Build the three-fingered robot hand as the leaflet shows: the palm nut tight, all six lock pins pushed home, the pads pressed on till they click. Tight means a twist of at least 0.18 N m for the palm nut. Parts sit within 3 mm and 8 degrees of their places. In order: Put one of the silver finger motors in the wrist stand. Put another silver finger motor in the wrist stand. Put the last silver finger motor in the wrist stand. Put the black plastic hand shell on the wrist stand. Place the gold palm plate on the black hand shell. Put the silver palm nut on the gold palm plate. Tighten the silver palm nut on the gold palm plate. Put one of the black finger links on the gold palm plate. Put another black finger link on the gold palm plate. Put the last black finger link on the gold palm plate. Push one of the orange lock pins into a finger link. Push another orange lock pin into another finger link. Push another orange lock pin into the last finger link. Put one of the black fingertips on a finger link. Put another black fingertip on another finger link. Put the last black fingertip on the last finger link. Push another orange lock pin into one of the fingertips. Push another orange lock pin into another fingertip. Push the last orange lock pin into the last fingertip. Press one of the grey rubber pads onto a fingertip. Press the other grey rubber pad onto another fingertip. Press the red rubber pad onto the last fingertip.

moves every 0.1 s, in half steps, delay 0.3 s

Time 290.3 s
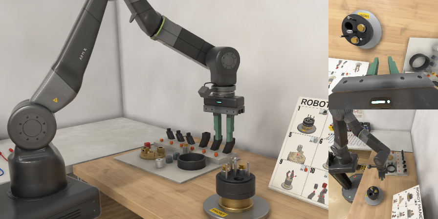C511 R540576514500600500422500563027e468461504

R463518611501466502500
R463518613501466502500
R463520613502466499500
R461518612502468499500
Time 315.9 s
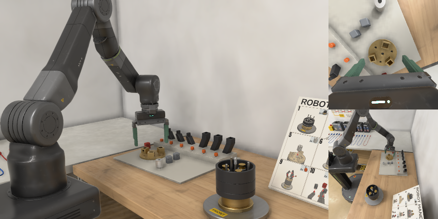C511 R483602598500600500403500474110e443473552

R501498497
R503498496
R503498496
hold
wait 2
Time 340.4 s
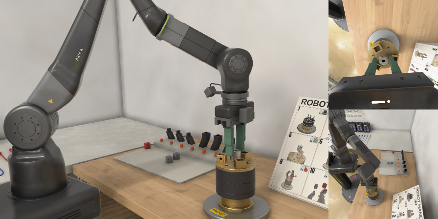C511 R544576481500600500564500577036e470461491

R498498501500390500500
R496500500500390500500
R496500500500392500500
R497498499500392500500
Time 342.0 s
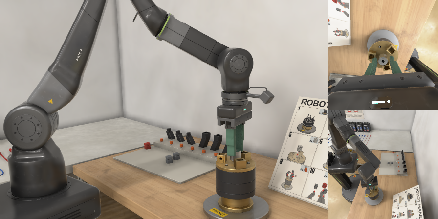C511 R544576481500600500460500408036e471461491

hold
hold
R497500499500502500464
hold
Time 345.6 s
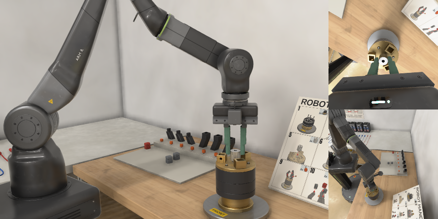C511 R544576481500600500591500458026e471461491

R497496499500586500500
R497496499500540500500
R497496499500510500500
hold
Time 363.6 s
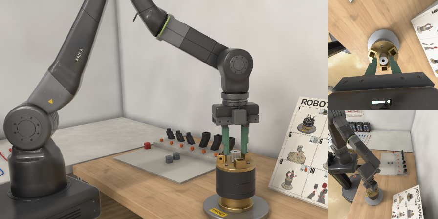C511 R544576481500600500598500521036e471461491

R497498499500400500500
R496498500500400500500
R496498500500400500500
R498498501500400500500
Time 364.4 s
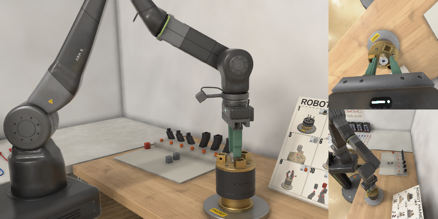C511 R543576481499600500485500599036e471461491

R497500499502442499500
R498498501499480498500
hold
hold
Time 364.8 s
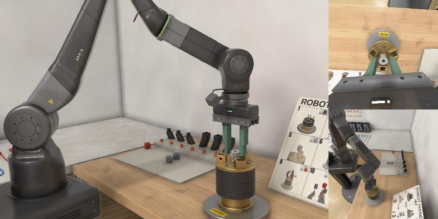C511 R544576481500600501420499559036e471461490

R497500499500500500464
hold
hold
hold
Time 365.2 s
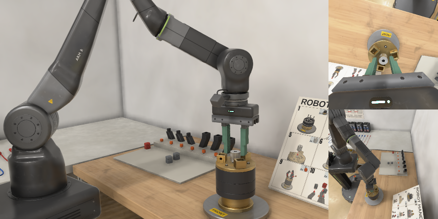C511 R544576481500600500418500557036e471461491

hold
hold
R498498501500506500500
R498498501500542500500
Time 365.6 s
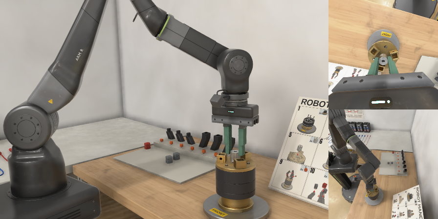C511 R544577481500600500417500556025e471461491

R498498501500578500500
R497498499500594500500
R497498499500598500500
R497498499500600500500
R497498499500600500500
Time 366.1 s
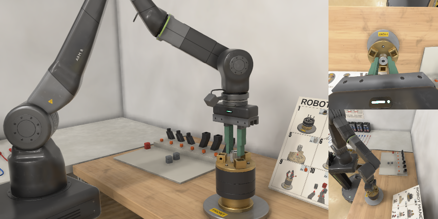C511 R544577481500600500445500584024e471461491

R497496499500598500500
R497496499500598500500
R497496499500598500500
R497496499500598500500
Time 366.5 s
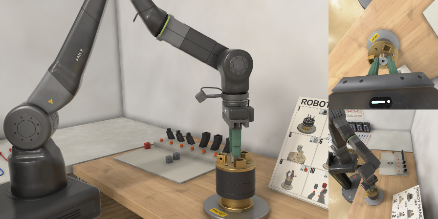C511 R543577481500600500508500600024e471461491

R497496499500598500500
R496496497500598500500
R496496497500598500500
R496496497498600501500
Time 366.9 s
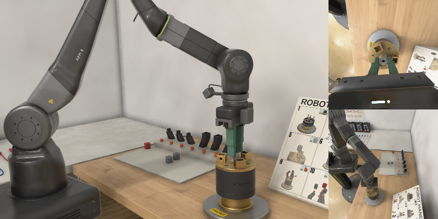C511 R544577481500600500579500561024e471461491

R496496497498600501500
R496496497500592500500
R497496499500560500500
hold
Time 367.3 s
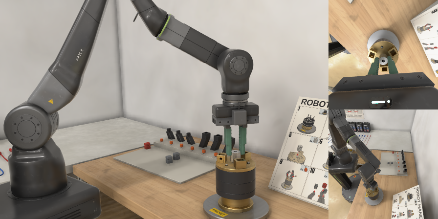C511 R544577481500600500600500501024e471461491

hold
hold
R498498501500526500500
R498498501500550500500
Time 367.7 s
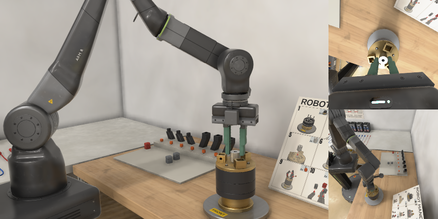C511 R544577481499600500591501459026e471461490

R497498499499550498500
R497498499499538498500
R498498501500526500500
R498498501500516500500
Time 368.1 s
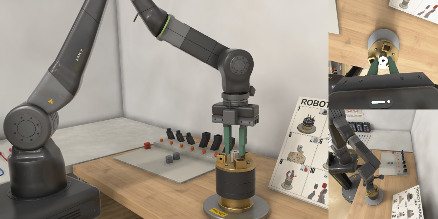C511 R544577481499600500582501443026e471461491

R497498499500508500500
hold
hold
R497498499500516500500
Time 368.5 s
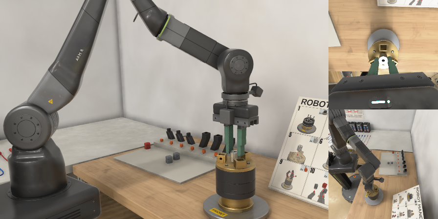C511 R544577481500600500567500426024e471461491

R497498499500532500500
R498498501499530498500
R498498501499522498500
hold
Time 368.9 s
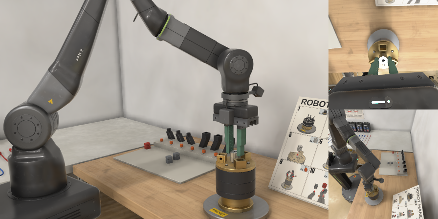C511 R543577481499600500563501423024e471461490

hold
R497498499500502500511
hold
hold
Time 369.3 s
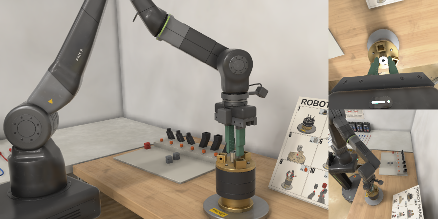C511 R543577481500600500551500414025e471461491

hold
hold
R498498501
R498496501
R498484501
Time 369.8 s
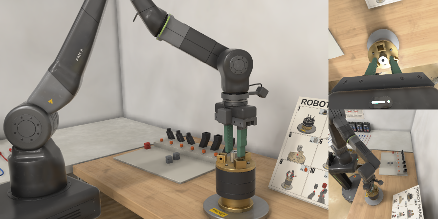C511 R543577481500600500551500414036e471461491

R496472502
R497466513500498500500
R500468527500492500500
R506480555500478500500
R511492582502464499500
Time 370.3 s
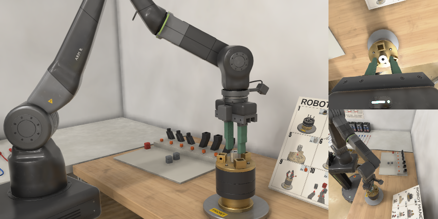C511 R544574481500600500550500414036e469460490

R515506605502452499500
R514514616503442501500
R514518621503434501500
R514518621502432499500
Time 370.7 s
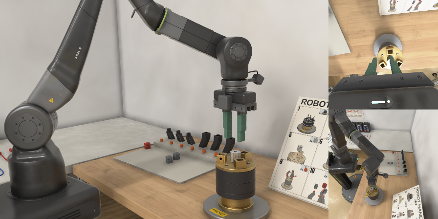C511 R546569495500600500567500426036e469460498

R514518619502430499500
R514518619504428500500
R515518618504428500500
R514518616504430498500
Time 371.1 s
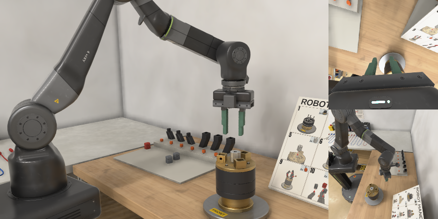C511 R549574522499600501594501467036e473466510

R514518619504432498500
R514518619504434500500
R514522616504440500500
R514524607502446499500
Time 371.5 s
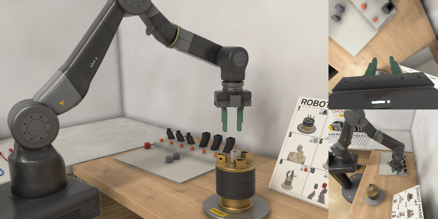C511 R553578548498600502598501520036e477475524

R511524587502458499500
R505526563502472499500
R502524535502486499500
R501520515
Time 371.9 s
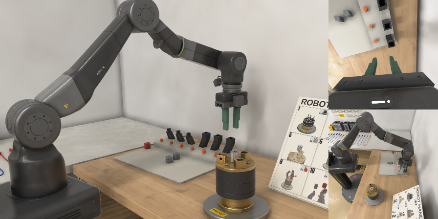C511 R556582570497600503582501557036e481484534

R499510503
R499502498
hold
hold
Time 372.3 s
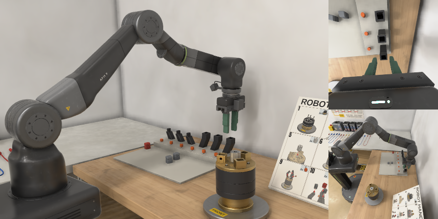C511 R557588579496600503574501568036e483492540

hold
hold
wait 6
R499508498
R498518496
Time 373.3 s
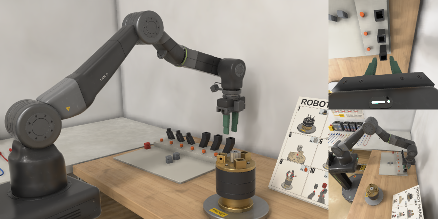C511 R557589579497600503574500567036e483492540

R498530496
R499536498
R499532498
R497520499502500499500
R497508499
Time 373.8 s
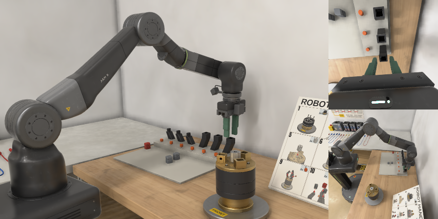C511 R558594578497600503574500567036e485494541

hold
hold
R497498499500500500464
hold
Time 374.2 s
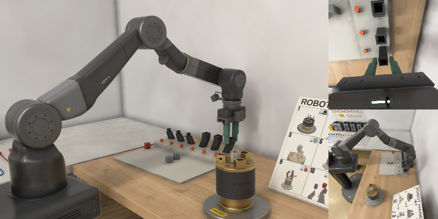C511 R558598578497600504574500567036e485495541

hold
R498498501
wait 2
R497496499
R497488499
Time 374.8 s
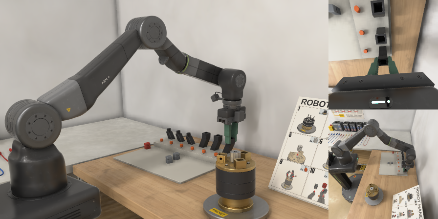C511 R558598579497600504574500567025e485495541

R497476499
R499464498
R500454496
R499448480500494500500
R498446461499484498500
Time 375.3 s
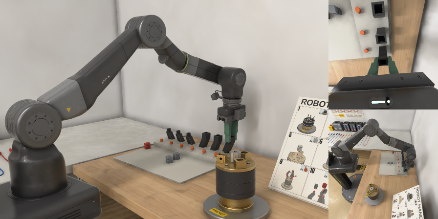C511 R558595578497600504574500567025e484493540

R496446430499470498500
R494448404501458497500
R492452387501448497500
R492454383499442498500
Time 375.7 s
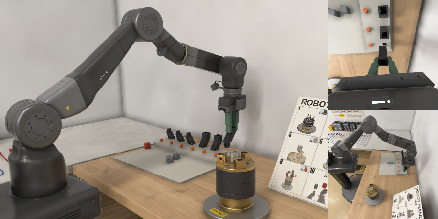C511 R558584573497600503568499573025e482485534

R494456382498438496500
R493458380498436496500
R491458381498434496500
R492458383497434499500
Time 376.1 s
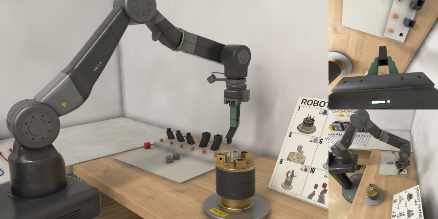C511 R557574548498600503533498594025e477473520

R494456382497436499500
R494458382497438499500
R490460384497444499500
R491464390497450499500
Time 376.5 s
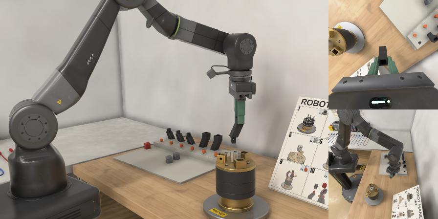C511 R556566525499600502491498600025e474467510

R493476407497460499500
R495488428499472498500
R495502455499486498500
R495510478500494500500
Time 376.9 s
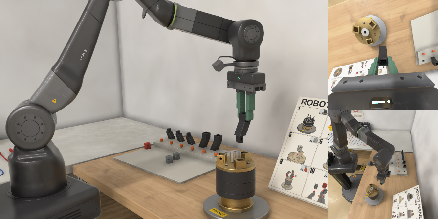C511 R555557497499600501447499585025e470461496

R496508493498498501500
hold
hold
hold
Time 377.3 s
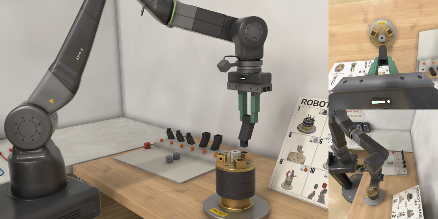C511 R554558489500600500438499579025e470461493

R497498499
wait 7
R496498502
hold
hold
hold
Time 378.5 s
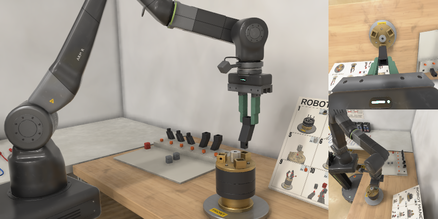C511 R554558489500600500439500579025e470461493

R498504501
R499512503
R497516504
R496514502
R497510499
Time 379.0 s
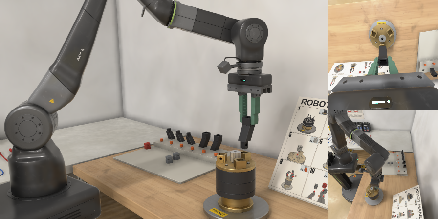C511 R554559489500600500439500579025e471461494

R497510499
hold
hold
R497500499
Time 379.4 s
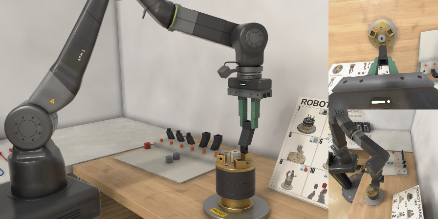C511 R554561490500600500439500579025e472462494

R497490499
R497482499
R496478500
R496484502
hold
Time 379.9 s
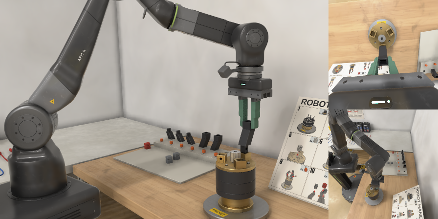C511 R555561489499600500439500579025e471462494

R497498499
hold
hold
hold
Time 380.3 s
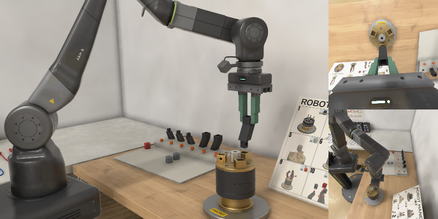C511 R555558490500600500439500579025e470461494

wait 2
R497504499
R497512499
R497516499
R498514501
R496510502
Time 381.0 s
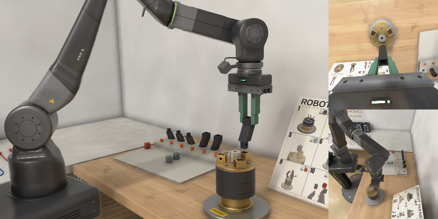C511 R555559489500600500439500579025e471461494

R496508500
hold
hold
hold
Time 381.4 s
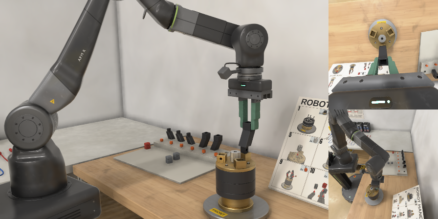C511 R555562489500600499439500579025e472462494

R498506501
R498516501
R496518500
R496514500
hold
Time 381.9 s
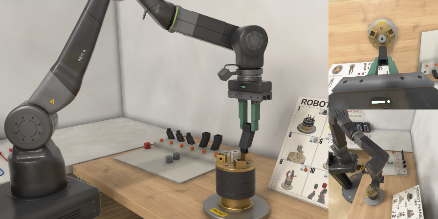C511 R555564489500600500439500579025e473463494

hold
R498502501500500500512
hold
hold
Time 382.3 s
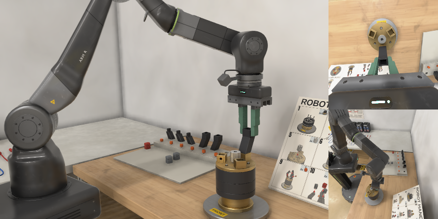C511 R554566489500600499439500579025e473463494

hold
R496496500
R496484500
R497470499
R497460504
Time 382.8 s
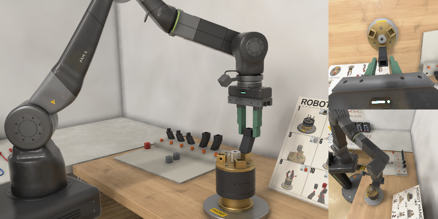C511 R555567489500600499439500579037e473463494

R497456511
R495468530500492500500
R494486550500482500500
R493504578502470499500
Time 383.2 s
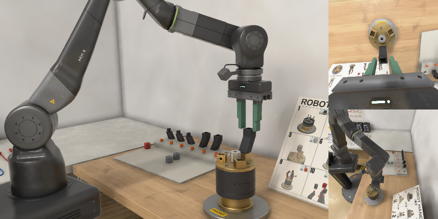C511 R554560490500600499439500579037e470461494

R490516599502458499500
R490526613503450501500
R489530615503446501500
R489532615502442499500
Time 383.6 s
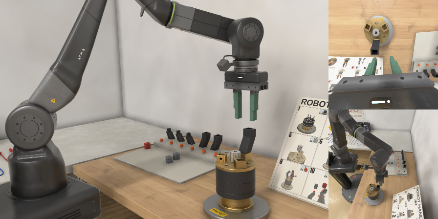C511 R554558503500600500426500567037e469461501

R489532615502438499500
R489532615503438501500
R489532615504438500500
R489530615504438498500
